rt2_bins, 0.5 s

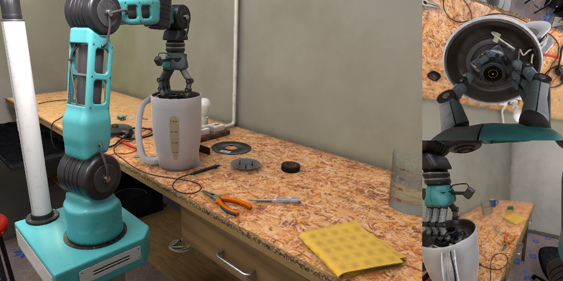R 367 95 247, -1 0 -100, -33 95 0, 65, tips 0 -42 122, 19 38 123, 0 38 123, -19 38 123. Camera -335 -867 467, 63 71 -31, 75 -66 0

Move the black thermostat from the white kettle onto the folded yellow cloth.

0 128 128 122 128 128 128 133 128 132 128 128 123 128 128 123 128 128 123 128
